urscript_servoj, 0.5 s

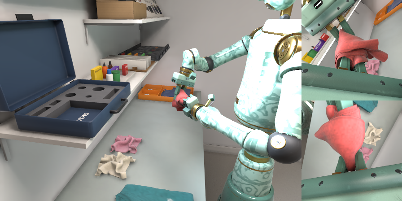R joints 57 10 -65 100 87 -118 -13, 429 32 1216, 25 20 -95, 75 57 32, 15. L joints 11 44 -47 116 159 -2 174, 405 66 1216, 60 -80 -2, -35 -24 -91, 8. Torso joints 605. Base. Camera 348 1017 1606, 20 -90 -38, -98 -22 0
servoj([0.9939, 0.1765, -1.1338, 1.7488, 1.5217, -2.0643, -0.2339]) # right
rq_move(221) # right
servoj([0.1893, 0.7722, -0.8283, 2.0182, 2.7747, -0.0409, 3.0304]) # left
rq_move(236) # left
set_torso([0.605])
set_base([0.000, 0.000, 0.0000])

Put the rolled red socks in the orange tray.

servoj([0.9920, 0.1789, -1.1326, 1.7496, 1.5215, -2.0624, -0.2375]) # right
rq_move(233) # right
servoj([0.1695, 0.7845, -0.8117, 2.0304, 2.7785, -0.0477, 3.0299]) # left
rq_move(233) # left
